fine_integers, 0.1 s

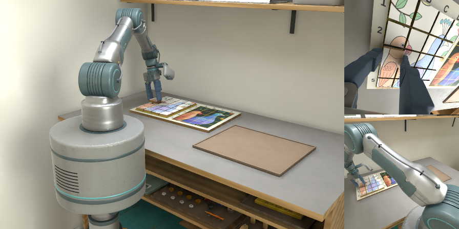R 667 212 54, -2 -23 -97, -6 -97 23, 46. Base. Camera -933 -968 652, 78 53 -33, 56 -83 0
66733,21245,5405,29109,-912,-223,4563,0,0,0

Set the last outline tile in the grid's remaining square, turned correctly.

66742,21411,4528,28744,-1044,-119,3955,22,9,1
